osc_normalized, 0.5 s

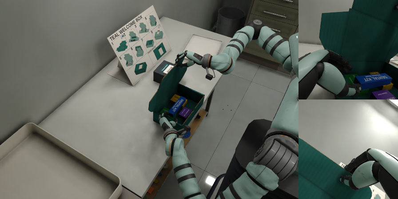R 558 -23 1119, 69 26 -68, 70 0 71, 0, tips 14 33 104, 18 45 105, 4 44 104. L 495 116 927, 10 -88 -46, -98 -1 -20, 34, tips 13 -16 104, 17 -63 105, 4 -63 105. Base. Camera 151 791 1860, 39 -56 -73, -82 -57 0

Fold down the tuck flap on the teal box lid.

[-0.084, -0.003, -0.134, 0.001, -0.495, 0.003, 1.00, 0.000, 0.000, 0.000, -0.001, -0.008, -0.004, 0.000, 0.000, 0.000, -0.002, -0.001, 0.001, 0.000, 0.000, 0.000, 0.00, -0.008, 0.000, 0.004, 0.000, 0.000, 0.000, 0.000, 0.000, 0.000, 0.000, 0.000, 0.000]
